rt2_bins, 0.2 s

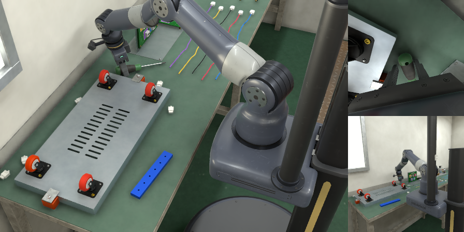R 631 -203 -10, -12 -12 -98, 70 -72 0, 44. Base. Camera -57 944 1049, 27 -66 -70, -92 -39 0

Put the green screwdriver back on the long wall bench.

0 128 128 131 128 128 128 153 128 128 128
